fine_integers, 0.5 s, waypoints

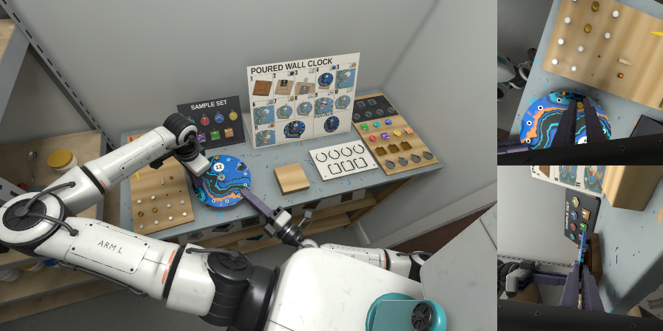R 336 309 42, 39 92 0, 0 0 -100, 6. L 306 467 65, 0 0 -100, 39 92 0, 15. Base. Camera 23 207 744, 51 16 -85, 36 -93 4
33586,30939,4249,-15471,3132,-3147,583,30647,46743,6477,6190,30780,68,1462,0,0,0

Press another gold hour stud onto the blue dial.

33596,30944,4232,-15467,3123,-3164,2,30676,46718,5611,6190,30761,91,0,-1,1,0
